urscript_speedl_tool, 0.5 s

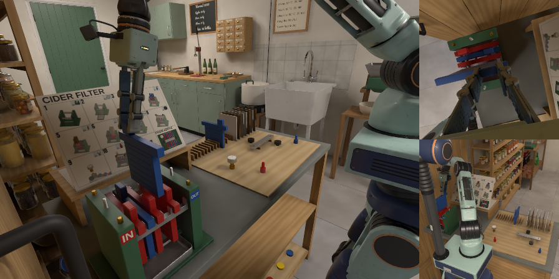R -184 144 477, -17 97 -18, -71 1 70, 31. Base. Camera 486, -2 38 93, 100 4 0

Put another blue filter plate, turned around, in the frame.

speedl(in_tool([-0.027, 0.002, 0.107, 0.00, 0.00, 0.00]), a=5)
rq_move(255)
set_base([0.000, 0.000, 0.000])
